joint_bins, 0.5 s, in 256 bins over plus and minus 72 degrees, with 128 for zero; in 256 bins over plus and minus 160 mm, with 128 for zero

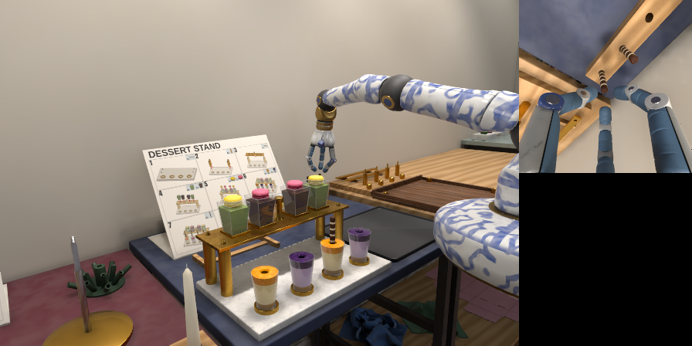R joints -1 71 -32 32 32 73 -25, 744 -86 120, 15 -2 -99, 98 15 15, 26, tips 0 -21 146, 18 10 146, -18 10 146. Torso joints 525. Base. Camera -156 869 399, 78 -58 -22, -60 -80 -4

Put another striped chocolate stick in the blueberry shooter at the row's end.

127 130 129 131 128 123 127 46 128 128 128 128 128 128 128 128 128 128 128 128 128
